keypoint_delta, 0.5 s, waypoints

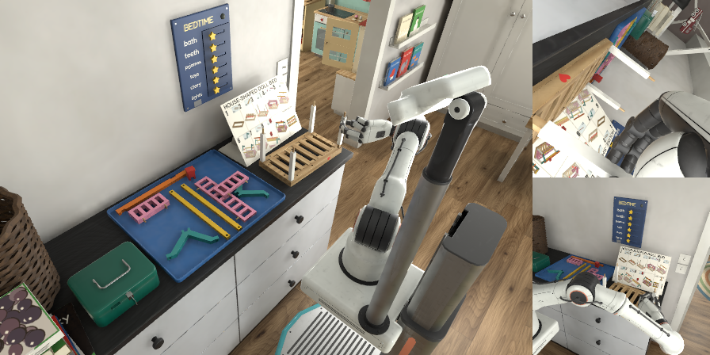R 376 919 1396, -73 1 68, -68 -1 -73, 12, tips 21 50 176, 33 83 178, 8 84 177, -14 61 79, -31 59 72. Base. Camera 1086, 1 67 75, 100 -2 0

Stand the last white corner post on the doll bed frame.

R500506499492500492508500509t502527490i498485494m499487494r499500500l501500500 B500500500
